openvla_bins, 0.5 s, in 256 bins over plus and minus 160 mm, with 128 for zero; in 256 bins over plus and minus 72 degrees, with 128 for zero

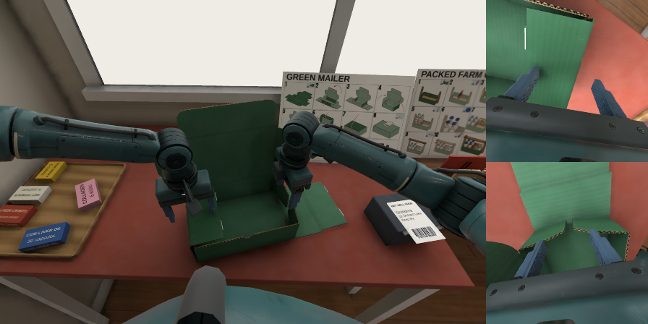R 117 81 612, -1 71 71, 28 68 -68, 71. L -125 124 557, 1 71 71, -97 17 -16, 86. Base. Head -8 44. Camera 572, 0 -72 -70

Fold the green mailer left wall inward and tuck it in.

128 128 128 128 128 128 168 137 134 145 144 124 132 125 128 128 128 128 128
